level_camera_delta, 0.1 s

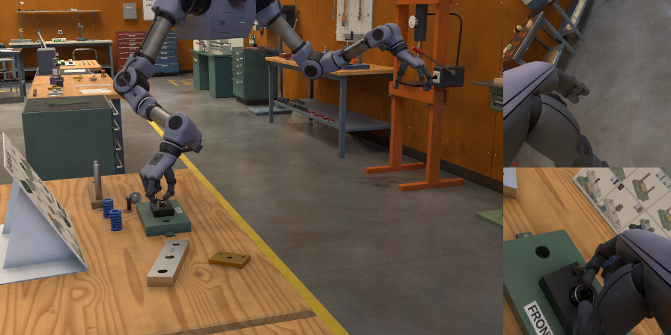R -263 514 1639, 3 100 0, -68 2 -73, 10, tips 14 28 109, 22 61 110, 5 45 63, -12 43 56, -28 40 51. L 595 279 2291, 0 100 0, -80 0 59, 96, tips 15 12 123, 26 -105 124, 5 -106 125, -16 -106 122, -40 -102 103. Base. Camera 571, 0 25 97, 100 1 0

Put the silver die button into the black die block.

R499504499500500500490t505518491i499483490m500501500r500501499l500500499 L500500500
